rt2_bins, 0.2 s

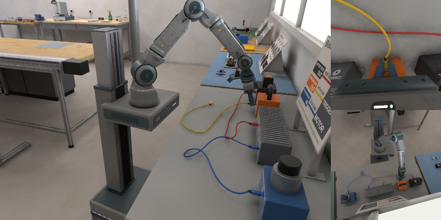R 570 234 58, 29 4 -96, -13 99 0, 13. Base. Camera 660 -1007 566, -39 81 -43, 90 43 0

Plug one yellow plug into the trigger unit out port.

0 133 129 128 128 128 128 255 128 128 128
